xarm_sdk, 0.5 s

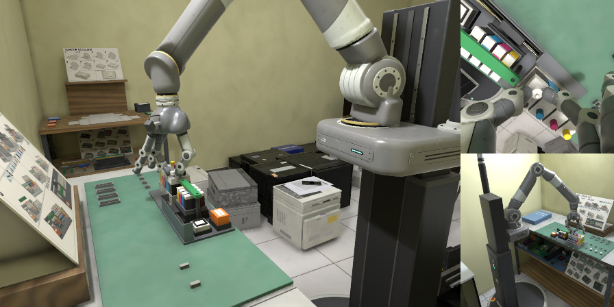R 539 -198 118, 1 2 -100, 74 -67 -1, 12, tips 0 -19 176, 30 102 174, 0 16 178, -30 95 176. Camera 650 628 394, -31 -91 -28, -94 33 -3
arm.set_servo_cartesian([539.2, -198.4, 117.6, -179.7, -1.0, 47.8])
arm.set_gripper_position(68)
arm.move_thumb(0.0, -19.1, 175.5)
arm.move_index(30.3, 101.6, 174.3)
arm.move_middle(0.0, 16.4, 177.6)
arm.move_ring(-30.3, 95.3, 176.4)

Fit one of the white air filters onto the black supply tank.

arm.set_servo_cartesian([539.3, -198.4, 117.1, -179.7, -1.0, 47.8])
arm.set_gripper_position(116)
arm.move_thumb(0.0, -23.4, 175.5)
arm.move_index(30.3, 106.6, 171.6)
arm.move_middle(0.0, 20.2, 177.8)
arm.move_ring(-30.3, 100.2, 173.4)
